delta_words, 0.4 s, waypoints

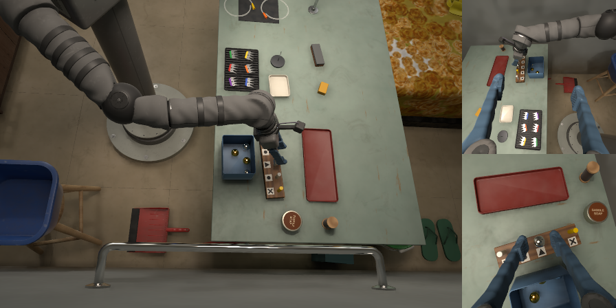R 237 901 320, 45 87 -18, -7 -16 -98, 41. L 37 565 646, 8 65 -76, -98 21 7, 124. Camera 1022, 8 94 33, 100 -8 0

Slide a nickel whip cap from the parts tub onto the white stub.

R left 53 up 66 away 16 tipaway 4 cw 10 tipright 8 open 29 L right 0 tipaway 0
